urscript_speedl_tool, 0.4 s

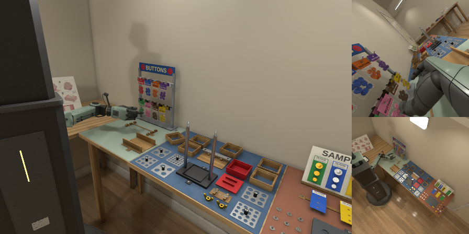R -225 427 1186, 79 14 60, 61 0 -80, 46, tips 20 11 147, 19 101 148, 8 52 89, -13 48 80. Base. Camera 552, 2 36 93, 100 -4 0

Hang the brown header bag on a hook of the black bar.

speedl(in_tool([0.058, 0.036, -0.143, 0.00, 0.00, 0.00]), a=5)
rq_move(153)
set_thumb([0.000, 0.000, 0.000])
set_index([0.000, 0.000, 0.000])
set_middle([0.000, 0.000, 0.000])
set_ring([0.000, 0.000, 0.000])
set_base([0.000, 0.000, 0.000])
